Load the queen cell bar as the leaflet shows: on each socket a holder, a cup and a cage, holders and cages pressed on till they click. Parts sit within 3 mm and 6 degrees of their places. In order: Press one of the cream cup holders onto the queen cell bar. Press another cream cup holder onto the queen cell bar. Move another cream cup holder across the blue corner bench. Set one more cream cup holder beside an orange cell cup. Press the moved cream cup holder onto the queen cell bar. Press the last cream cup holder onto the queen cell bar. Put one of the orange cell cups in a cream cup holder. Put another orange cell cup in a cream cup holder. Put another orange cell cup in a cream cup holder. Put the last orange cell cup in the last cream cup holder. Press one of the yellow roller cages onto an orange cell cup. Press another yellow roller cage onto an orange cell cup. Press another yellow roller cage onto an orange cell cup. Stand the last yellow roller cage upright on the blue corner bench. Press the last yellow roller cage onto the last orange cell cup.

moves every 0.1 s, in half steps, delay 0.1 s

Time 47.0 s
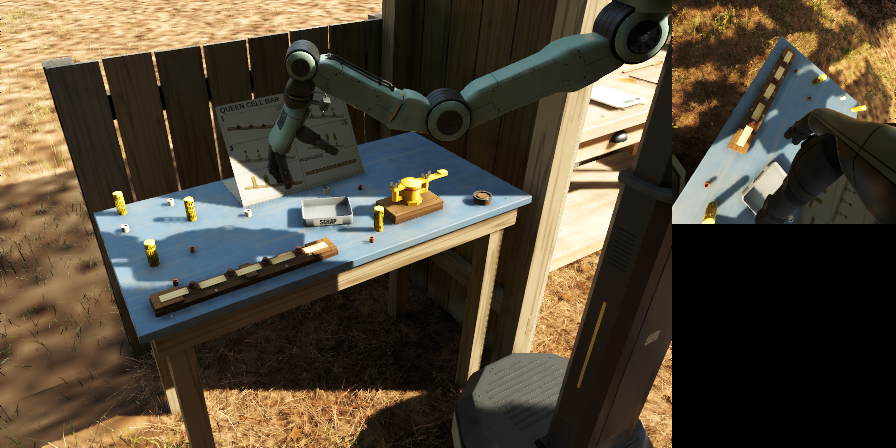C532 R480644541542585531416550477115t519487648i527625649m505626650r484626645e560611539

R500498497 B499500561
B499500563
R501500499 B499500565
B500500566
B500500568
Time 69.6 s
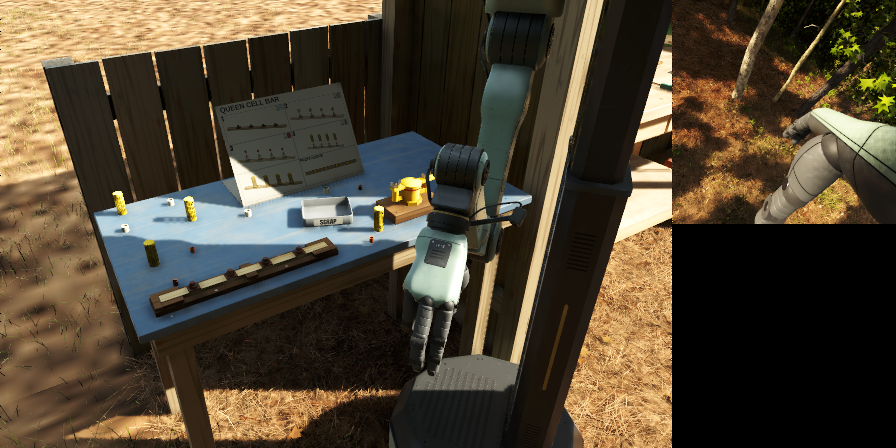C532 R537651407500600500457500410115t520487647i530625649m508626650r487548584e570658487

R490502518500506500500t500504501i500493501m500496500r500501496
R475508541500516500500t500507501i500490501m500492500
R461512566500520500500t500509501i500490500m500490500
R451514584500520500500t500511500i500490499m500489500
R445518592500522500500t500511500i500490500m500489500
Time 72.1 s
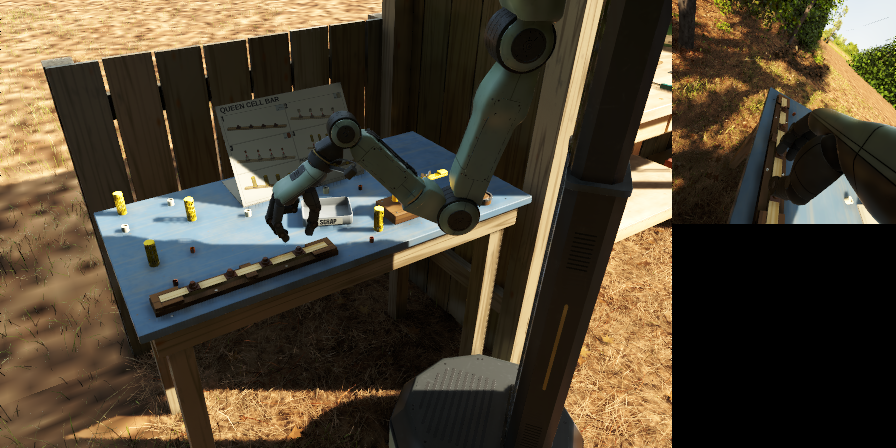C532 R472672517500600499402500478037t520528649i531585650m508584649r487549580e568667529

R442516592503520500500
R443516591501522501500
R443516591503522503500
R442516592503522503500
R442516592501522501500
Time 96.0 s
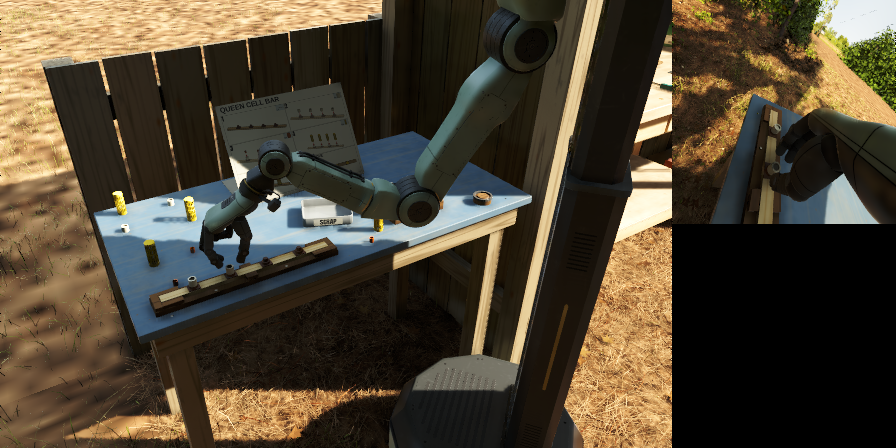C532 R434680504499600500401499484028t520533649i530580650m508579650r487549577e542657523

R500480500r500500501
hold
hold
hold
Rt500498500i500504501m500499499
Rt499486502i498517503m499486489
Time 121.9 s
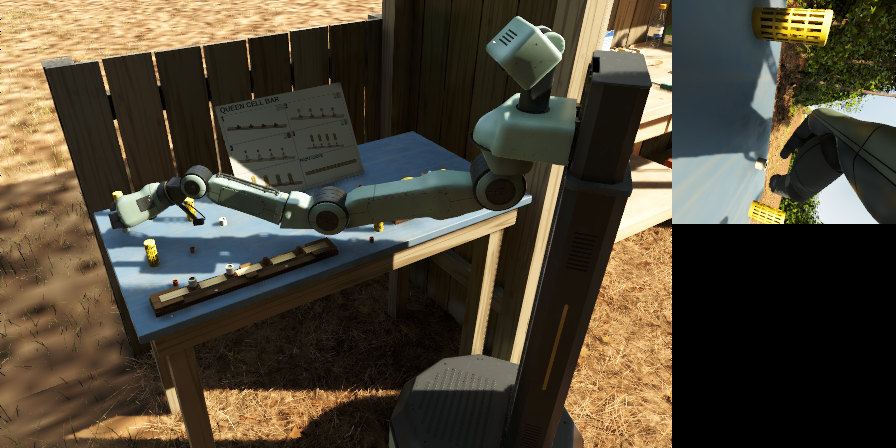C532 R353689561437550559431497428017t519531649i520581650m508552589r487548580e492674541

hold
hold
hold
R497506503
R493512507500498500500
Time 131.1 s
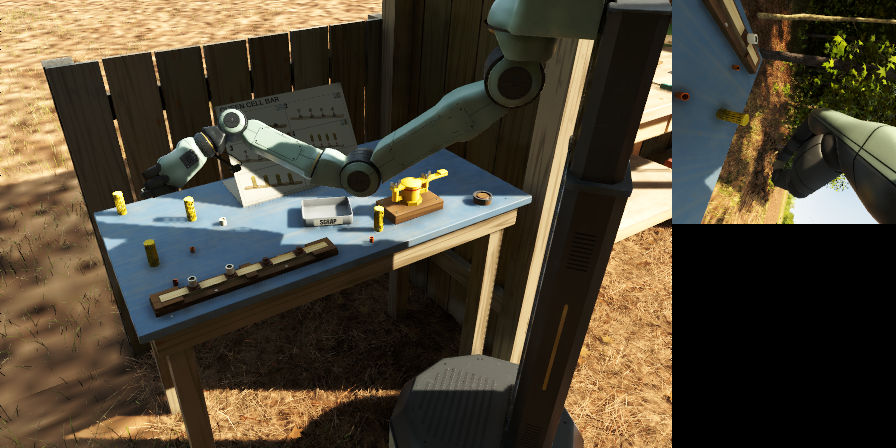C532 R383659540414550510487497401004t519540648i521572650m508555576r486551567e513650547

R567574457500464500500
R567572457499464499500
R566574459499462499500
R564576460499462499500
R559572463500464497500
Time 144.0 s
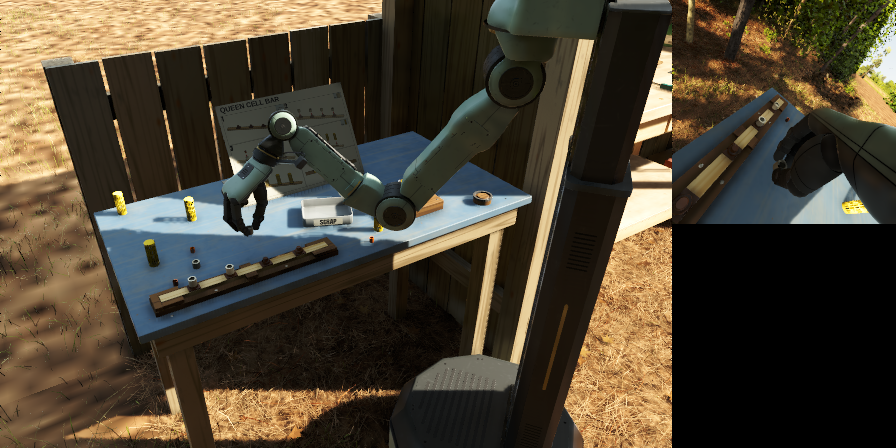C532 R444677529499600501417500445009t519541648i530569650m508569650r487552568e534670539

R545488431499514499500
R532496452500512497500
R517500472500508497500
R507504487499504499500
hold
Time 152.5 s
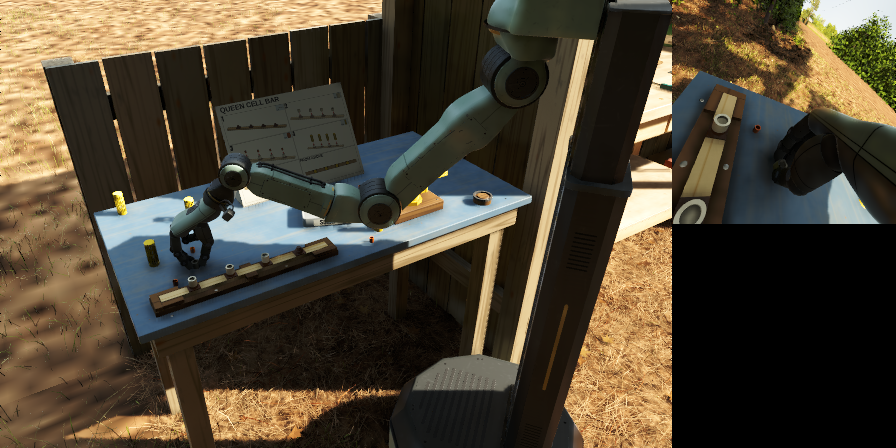C532 R410694520500600500400500495010t520542648i531571650m508571650r487550570e522662528

R558470505
R579484507t500510497i499495498m500495498r500501498
R573494507t500512497i499494498m500494498
R555500505r500502499
R528504503t501512496
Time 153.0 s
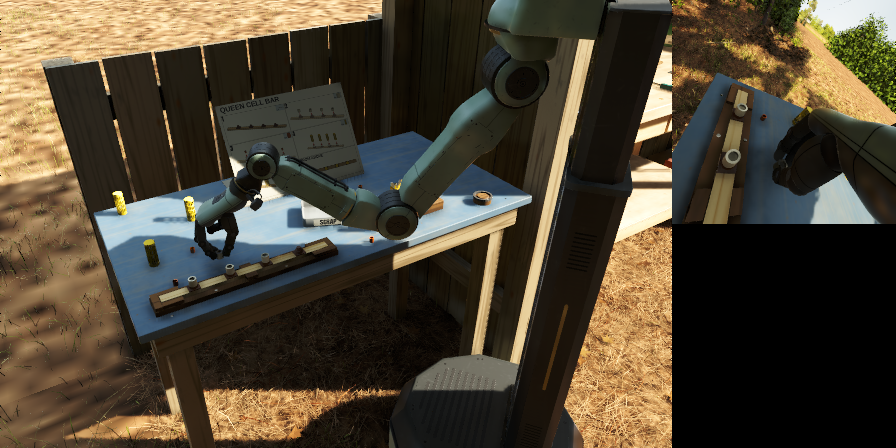C532 R426689521499600500400499496009t519542649i530570649m508571650r487551568e532670528

Rm500493497
R500500500t501510497i499496499
Rt501507498m500494498
R500498500
R500492500m500495498
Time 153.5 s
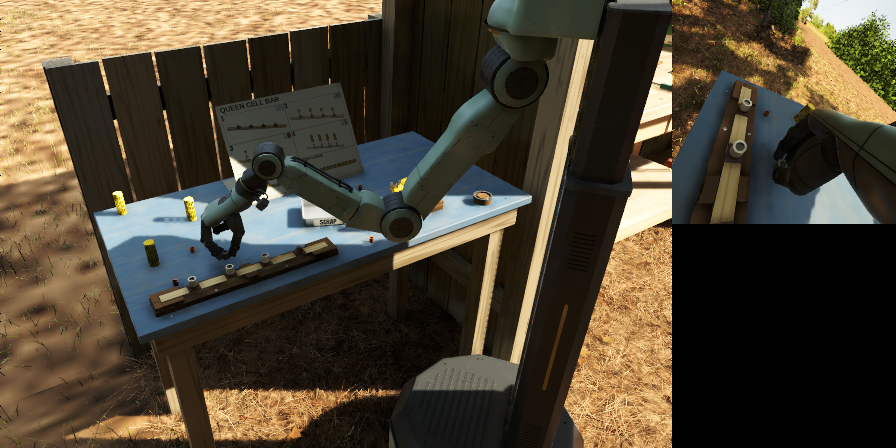C532 R428689522500600500400500496009t519542648i530570650m508571650r487552568e535671528

R500482500e499482499
R500470500e500468500
R500460500e500460500
R500452500e497458500
R500450500e496456499
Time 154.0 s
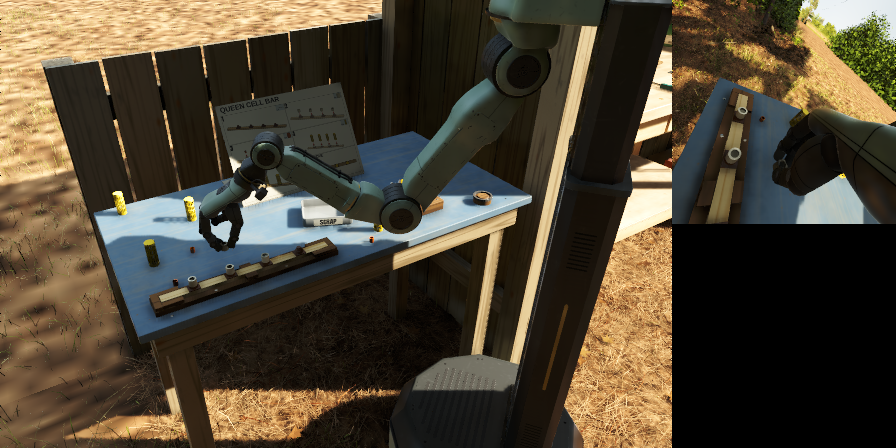C532 R428681522500600500400500496010t519542648i530570650m508571650r487552568e534665528

R500456500e499458499
R500462500e500460500
R500462500e500460500
R501460501e500460500
R501462501e500460500
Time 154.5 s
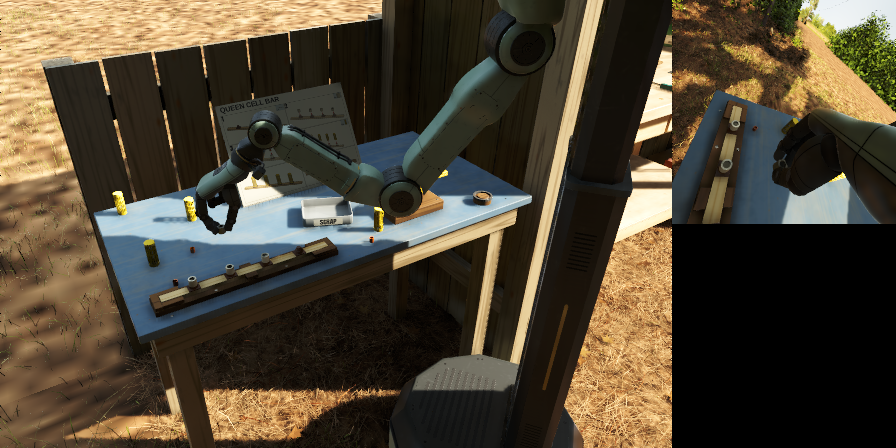C532 R428669522500600500400500496010t519542648i530570650m508571650r487552568e534654528

R500462500e500460500
R500460500e500460500
R500458500e499460499
R500460500e500460500
R500460500e500460500
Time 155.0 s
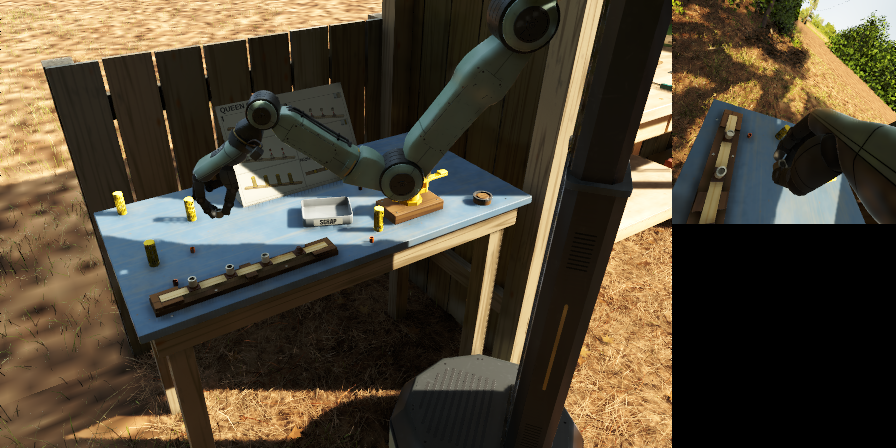C532 R428658522500600500400500496010t519542648i530570650m508571650r487552568e534643528

R500460500e500460500
R500462500e500460500
R500468500e503462500
R500478500e506468500
R500488500e504482499
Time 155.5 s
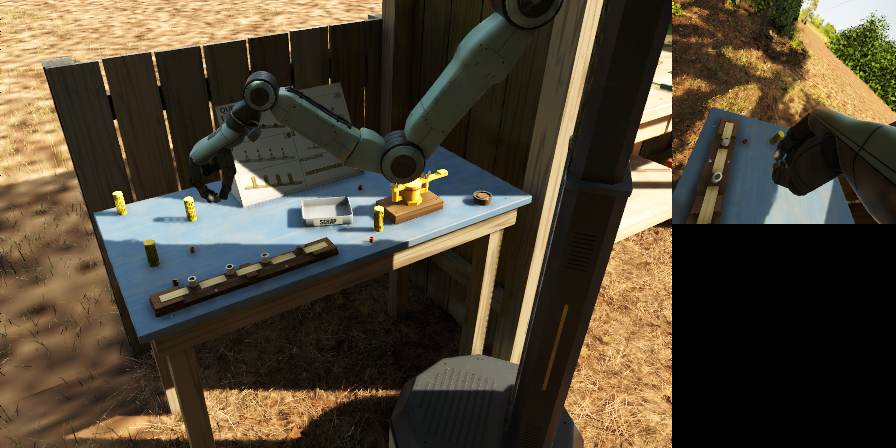C532 R428648522500600500400500496010t519542648i530570650m508571650r487552568e534632528

R500496500
hold
R500498500
hold
R503500500
R518508502
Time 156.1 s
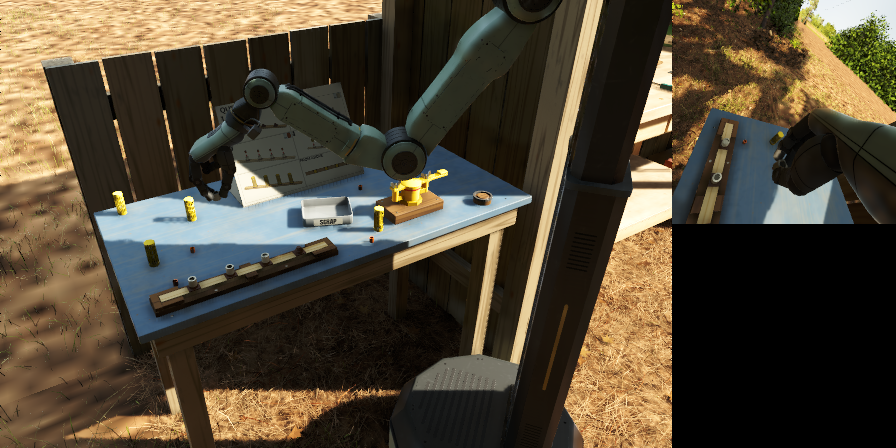C532 R428648522500600500400500496010t519542648i530570650m508571650r487552568e535629528

R538520505
R559532507
R573540507
R582544507t501509497m500494497
R582544507t501511497i499495498
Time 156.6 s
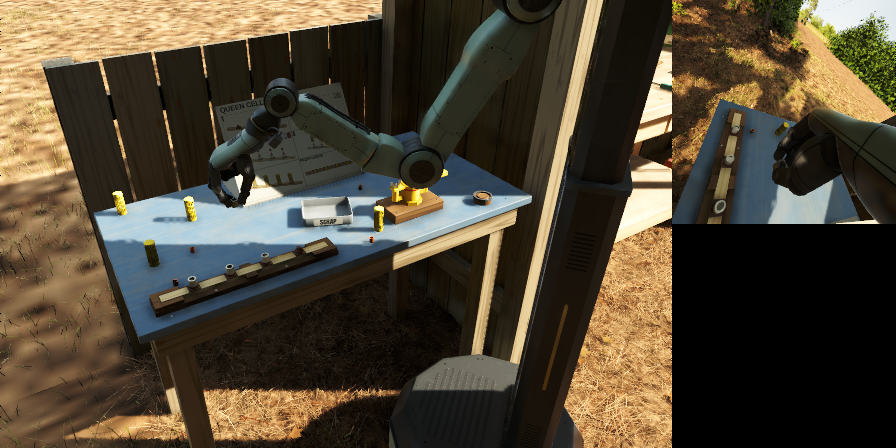C532 R443655523499600500400499496010t519542648i530570650m508571650r487552568e552638529

R579546507501502499500t501512497i499494498m500493497
R579548507
R579548507
R576548507t500509497i499497499m500495498
R561542505
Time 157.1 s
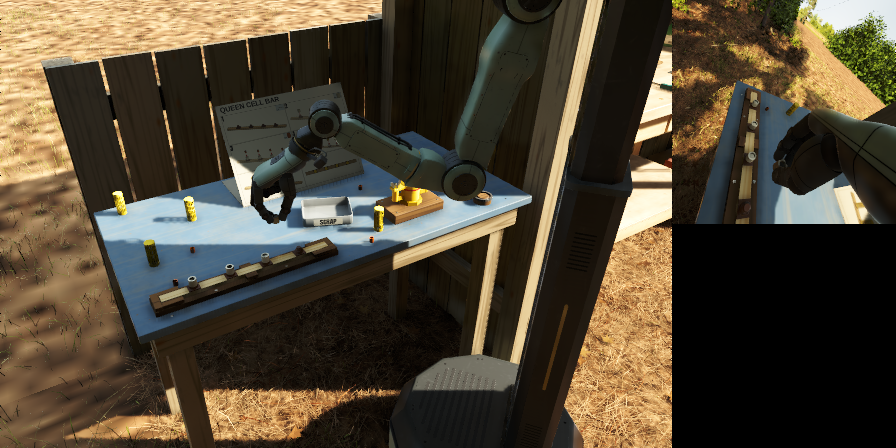C532 R465668525499600501400499497009t519542649i530570649m508571650r487552568e577645529

R542534504
R521522502t501509498
R508514500
hold
R501502501
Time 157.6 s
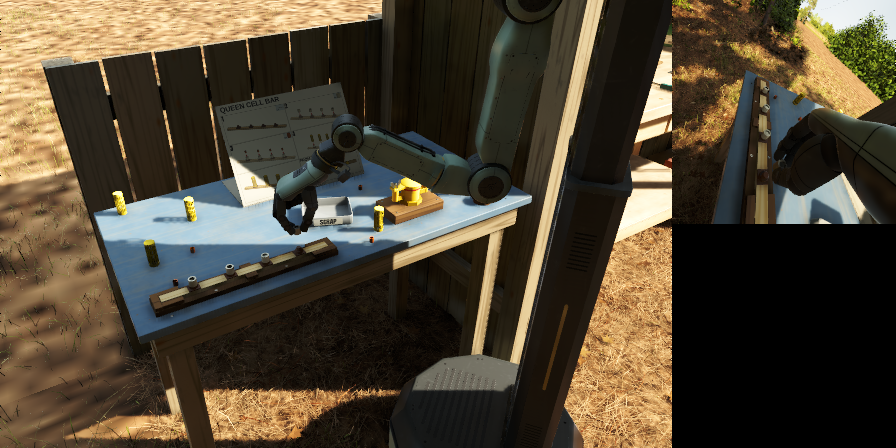C532 R473675525500600501400500497010t519541649i530570650m509571650r487552568e585646529

hold
hold
hold
R501524499
R503544500
R503542500
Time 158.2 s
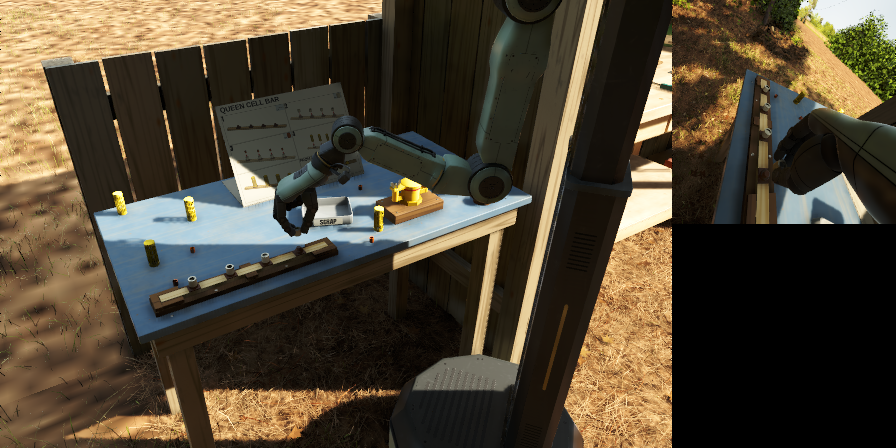C532 R473679525500600501400500497010t519541649i530570650m509571650r487552568e586646529

R500528500t501511497i500496499
R500520500t501510497
R500514500t500509497i500497499
R500508500
Ri499496499
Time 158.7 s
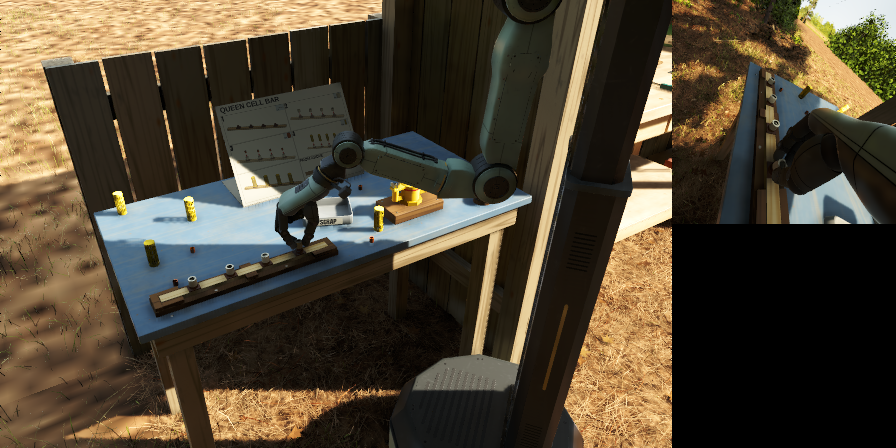C532 R473685526500600501400500497009t520542649i531570650m509571650r487552568e588646529

Rt501510497m499494497
R501502499499500499500t501511496i499495498m499493497
Rt501512496
R501502501
Rt501515496i498493498m500492497
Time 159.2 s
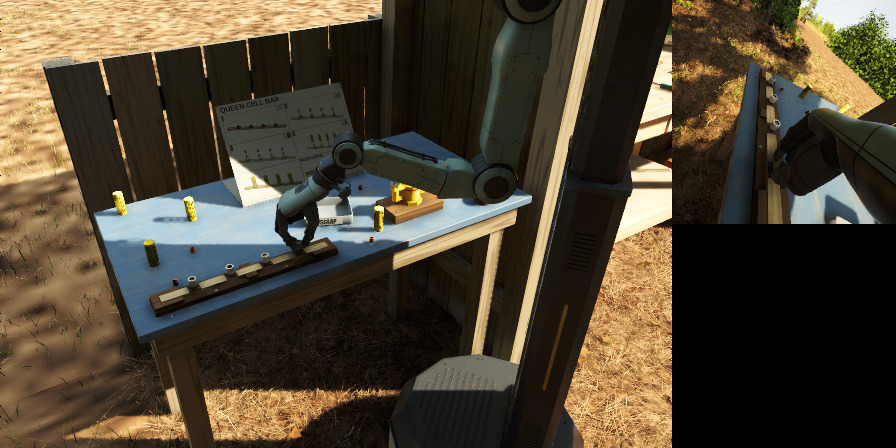C532 R473685525500600500400500497009t520542648i531570649m508571650r487552568e587646529

R501508501t503524491i497488496m499487494r500499501
R500514500t503530488i497485495m499484493
R500516500i497485494m499484492
R501518501r500500499
R501520501t503530487
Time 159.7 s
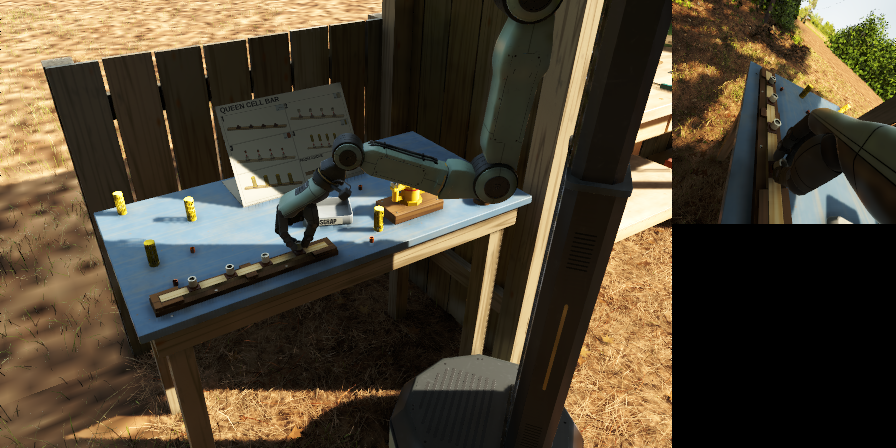C532 R473686525500600500400500497007t520543648i531569649m507570649r487551568e588646529

R501520501
hold
R501514501
hold
hold
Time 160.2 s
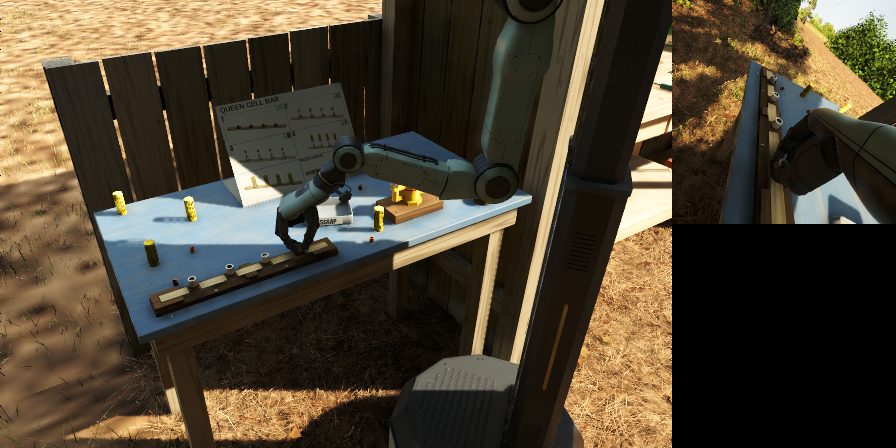C532 R473688525499600500400499497007t520543648i530569649m507569649r487551567e588646529

R501506501t501516495i499493498m500493497
R501500501t500501500i500499500m500499500
Rt500499500i499500500m500500499
Rt500499500i499500500m500500499
Ri500501499m500501499
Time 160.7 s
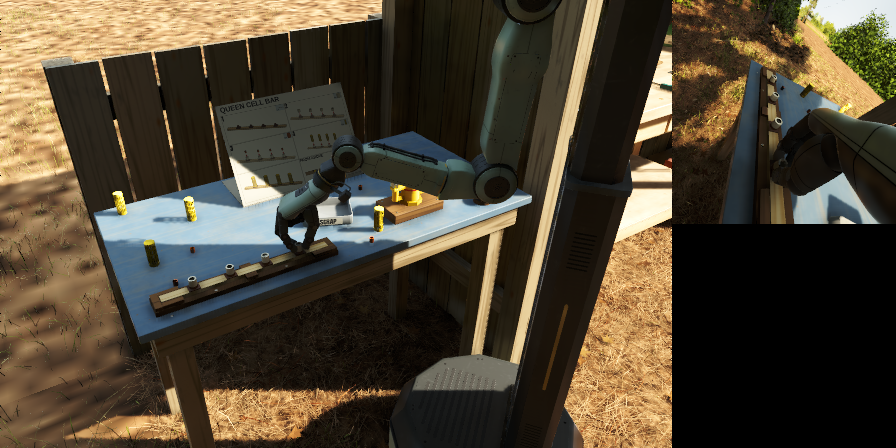C532 R473687525500600500400500497010t520541649i531570650m507571649r487551567e588646529

Rt500499499m500501500
Rt500495499i500504499m500504500r500500501
Rt500491500i500509500m500508501r500498506
R500498500t500493501i499510501m501510501
R500480500i500506501m501505501r500499506
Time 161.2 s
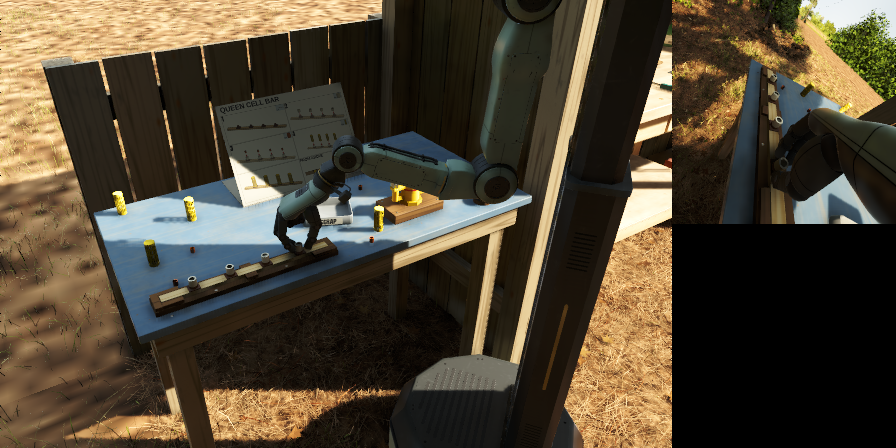C532 R474688525500600500400500497023t519535648i531577649m507577649r487550571e588646529

R500458500i500500501m501500500r500499507
R500442500
R500436500
R500454500r500500502
R497482500
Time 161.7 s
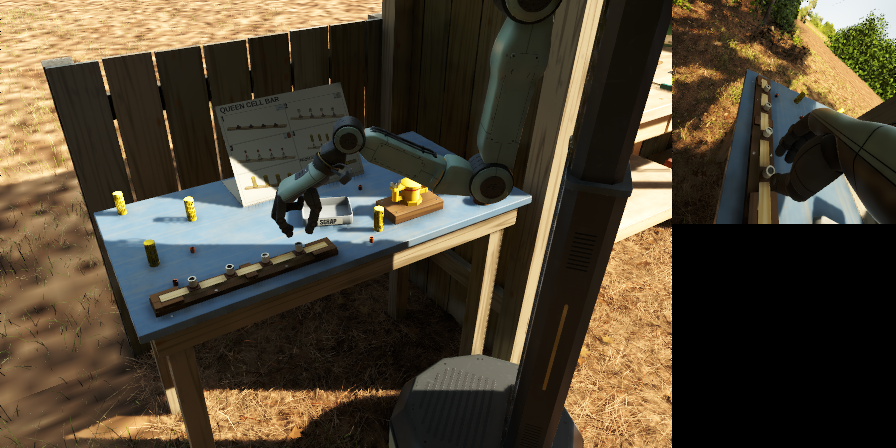C532 R474675525500600500400500497027t519533649i531579650m508579650r487548579e585646529

hold
hold
hold
Rt500498501i500504501m500498499
Rt500487502i498517503m499487490
Rt500471502i495531502m498478470
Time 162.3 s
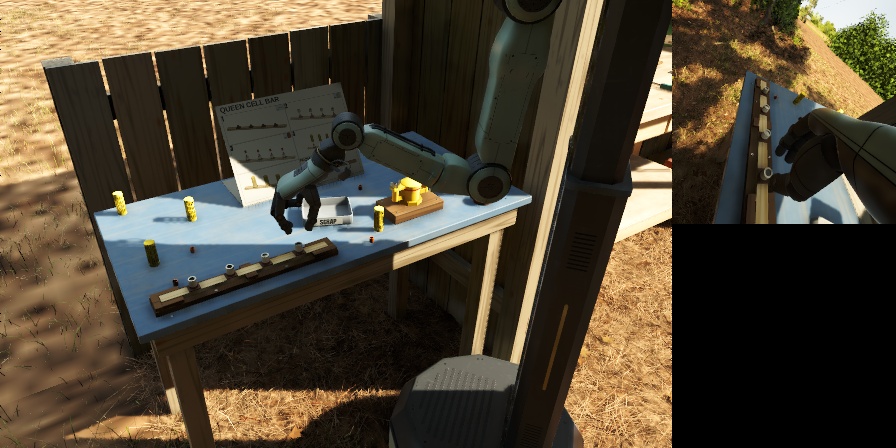C532 R473674525500600500400500497032t519529650i530585652m508575647r487548580e584646529

Rt500462499i491537498m499478454
Rt500467496i492529495m500488455
Ri494516496m500496473
Ri497506498m501498490
Rm501499495
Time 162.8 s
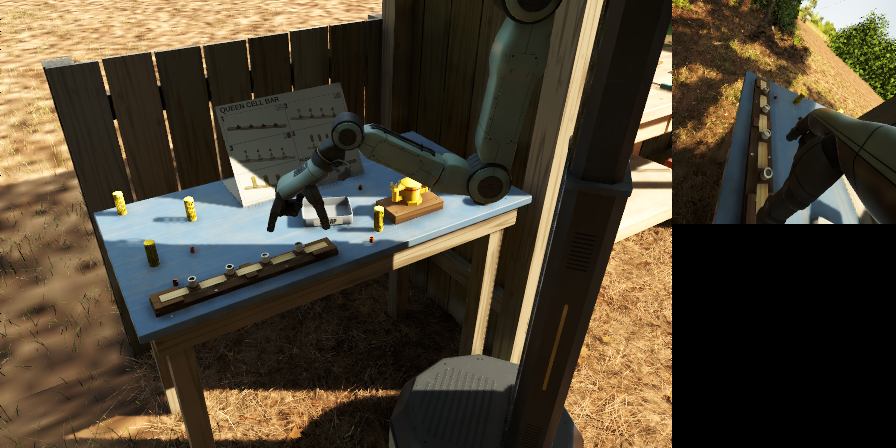C532 R473674525500600500400500497081t519489648i521625649m507553593r487548580e584646529

hold
hold
R505484520t500507502i500498501
R509470544500502500500t500511502i499495502
R513478574500512500500t500513501i499492501
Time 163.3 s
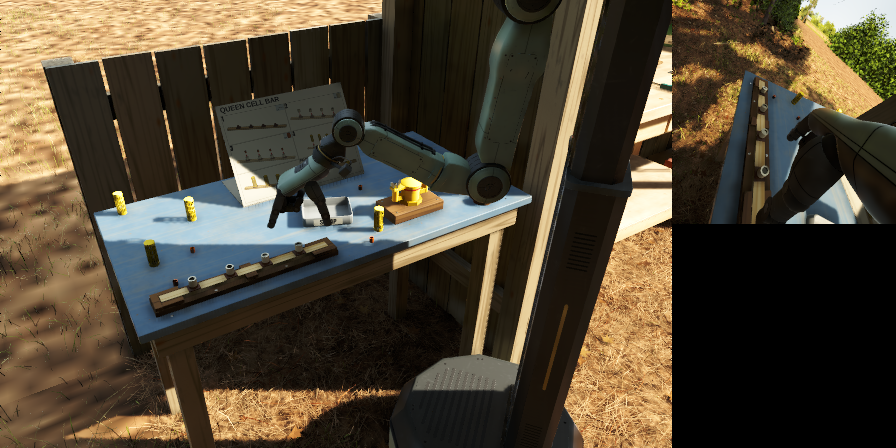C532 R474672528500600500400500497079t519490648i520624649m508552590r487548580e584646529

R517496595500522500500t500512500i500490501
R518510602500526500500t500510500i500490500
R520518604501526499500t500510500
R522522604501526499500t500509497i500495499
R525522604503526500500t500510490i500493499
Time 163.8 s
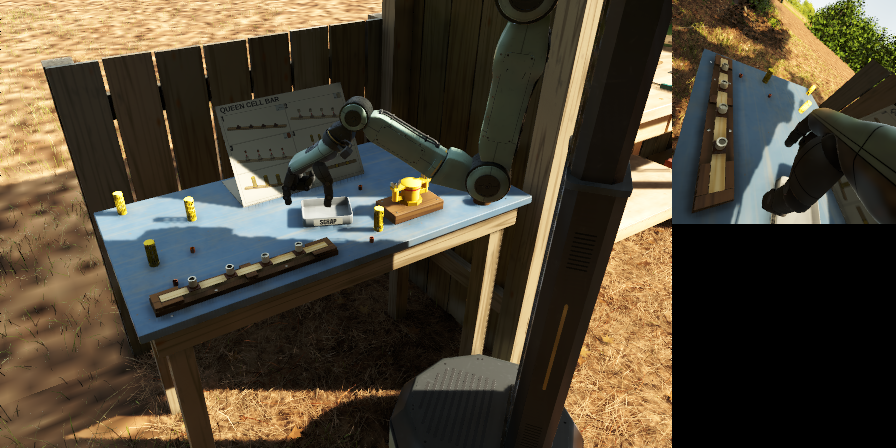C532 R479672555500600499402500518053t519509649i519609650m508552590r487548580e586646530

R531522601503528500500t502511483i500491496
R537522598503528500500t502509483i500490490
R542522595503526500500t502506489i502490486
R547522594501526499500t501506495i502491484
R552522591501526499500t500507499i502491490
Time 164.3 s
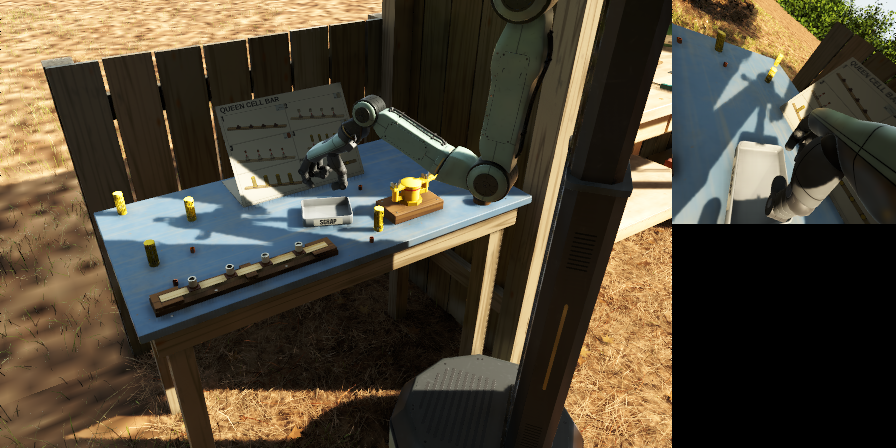C532 R489678582500600499409500542030t522523629i521593638m508552590r487548580e588646530

R558522589503528500500i501491495
R561524586503528500500t500506500i501490499
R564524583501526499500i501495500
R564524583503526497500t501501500i501496500
R561528580503526497500t501500500
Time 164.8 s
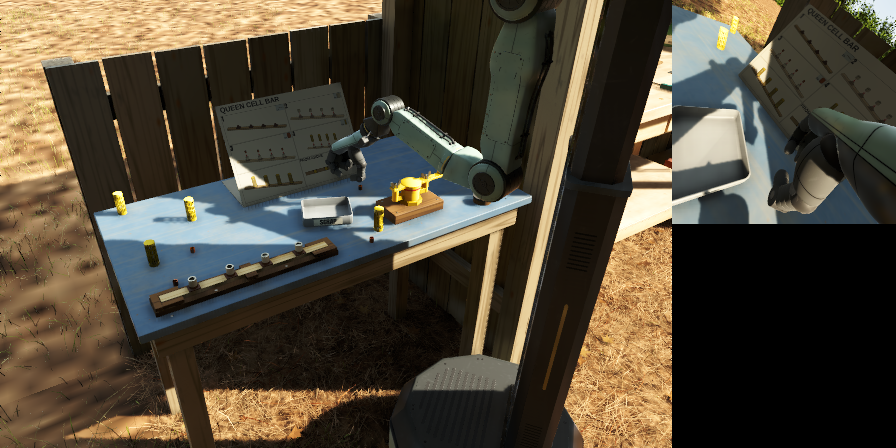C532 R506685606500600499422500563015t522532629i523581630m508552590r487548580e590646530

R546526562503524500500t500501500
R530522540503520500500t500500499i500498499
R517514520501514499500t500505498i500493498m500500497r500500497
R506508509t500500499i500499500m500500499r499500500
R500504503t500504499i500497499m500500498r500500499
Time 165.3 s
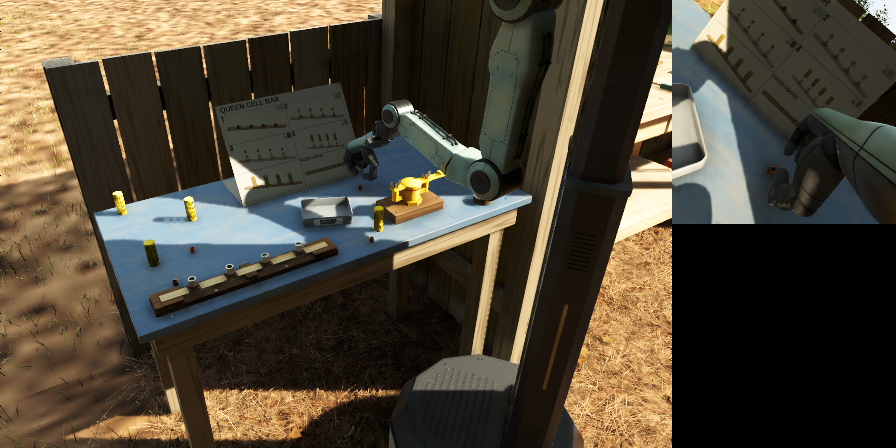C532 R515690618500600499435500576011t523534628i524576629m508552588r487548578e589646531

Rt500499501i500504501m500500502r500500502
Ri500503501
Rr500500501
R500502500t500501501i500499501
R499510499t500501500i500499500
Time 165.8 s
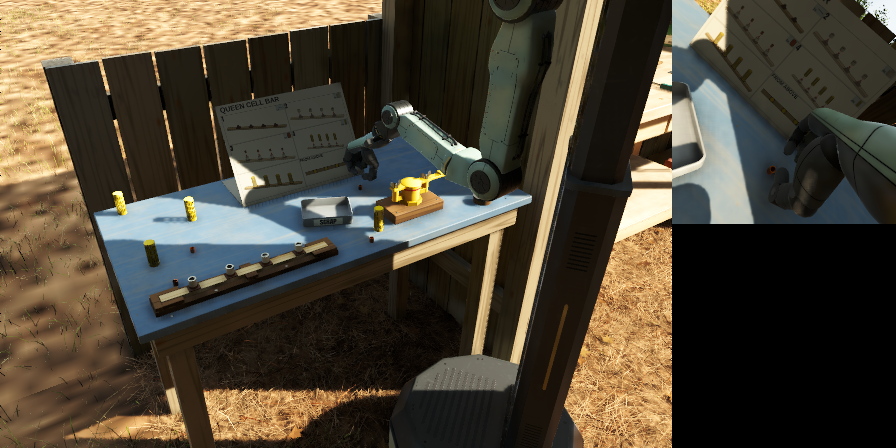C532 R515691618500600500435500576013t522534628i524579630m508552590r486548580e589646531

R499520499t500503499i500497499m500500497r500500497
R500530500t499500500i500499500m499500500r500500499
R500534500t500502499i500498499m500500499
R500530500t500500501i500500501m500500502r500500502
R500522500t500501500i500499500m500500501r500500501
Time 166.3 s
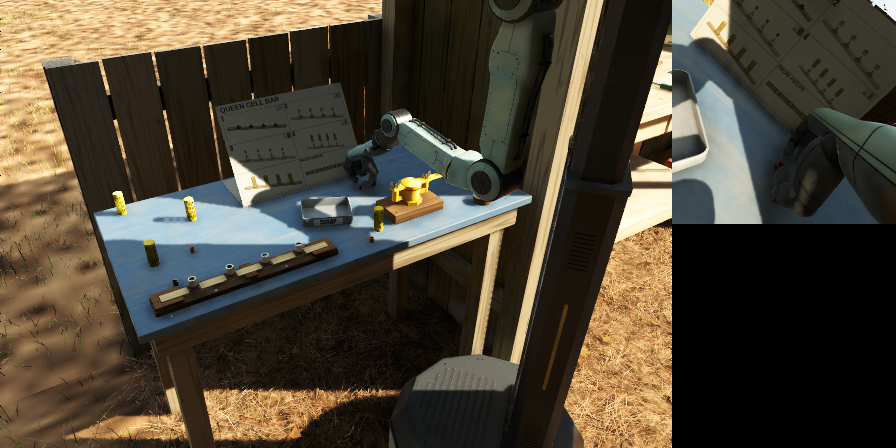C532 R515698618500600500435500576009t522536628i524576630m508552589r486548579e590646530

R500512500i500500501m500500501
hold
hold
Rt500501500i500498499
Rt500504500i500494499
Ri500495500
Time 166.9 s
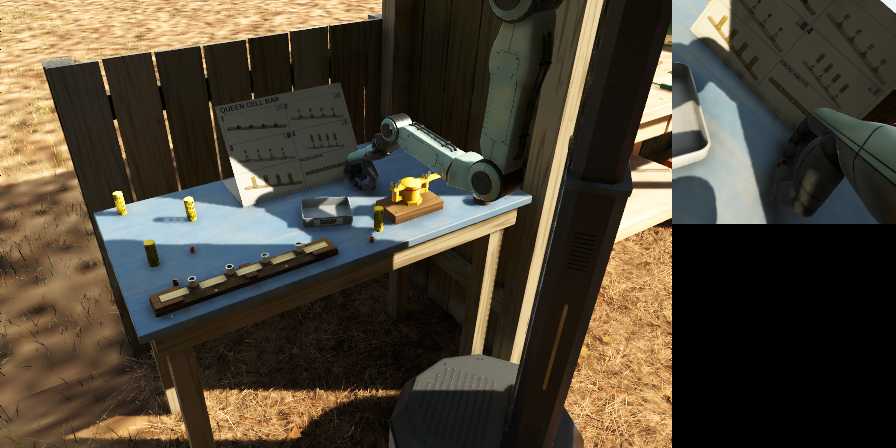C532 R515700618500600500435500576008t522537628i524575631m508552589r486548580e590646530

Ri501495500
Ri501495500
Rt500501500i501495500
Rt500499500i500498500
Rt500501499i500499499m500500499r500500499
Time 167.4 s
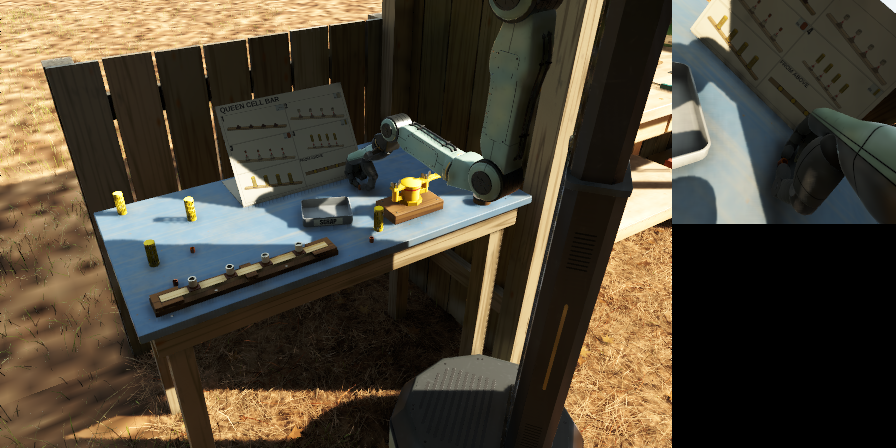C532 R515700618500600500435500576001t522540629i525568631m508552589r486548580e590646530

Rt500503498i500498498m500500496r500500496
hold
Rt501504499i501497499m500500496r500500496
Rm500500496r500500497
Rm500500496r500500497
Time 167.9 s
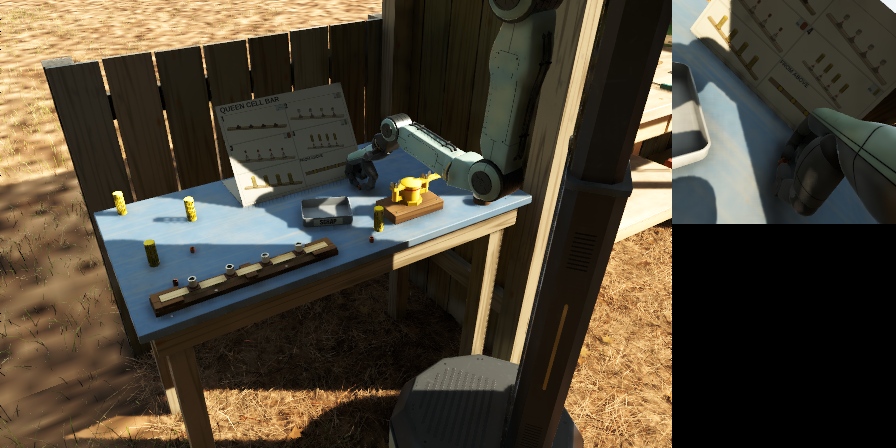C532 R515700618500600500435500576000t522541628i525568630m508552585r486548575e590646530

R497496497m500500496r500501497
R488480484501498499500i500496498m500500496r500501497
R475464468501494499500
R457458447500488500500m500501498r500501498
R445458431499484501500
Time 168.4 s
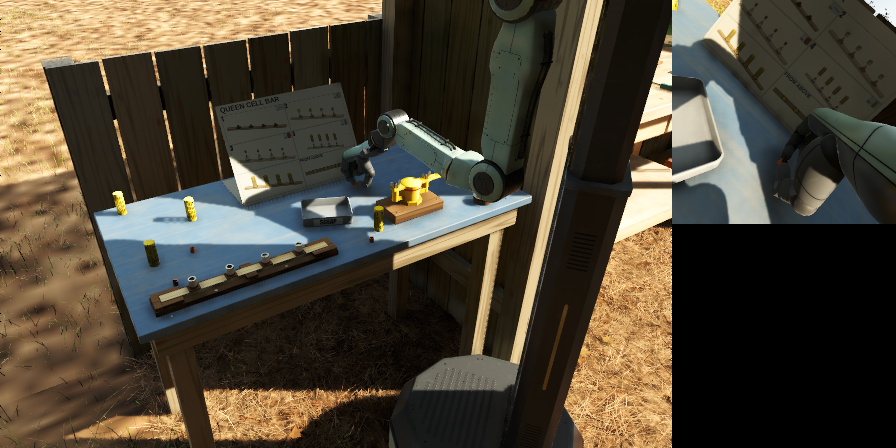C532 R511694613501600501432500574000t522541628i525567630m508552579r486550571e590646529

R439462423499482501500
R436466420499480501500
R436468423499480499500
R436468423497480500500
R435470421499480501500
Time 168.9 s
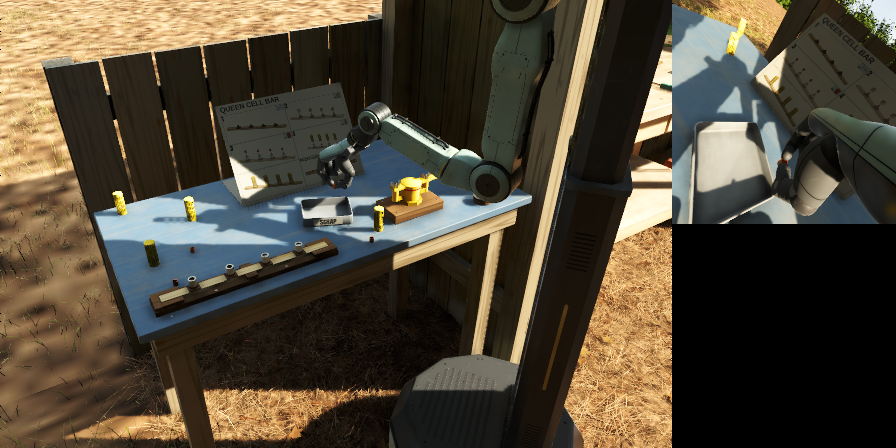C532 R494684592501600501421500561000t522541628i525567630m508553578r486550570e590646529

R433470420499480501500
R435474418497480500500
R435476418497480500500
R433478420499480501500
R432480418499478501500
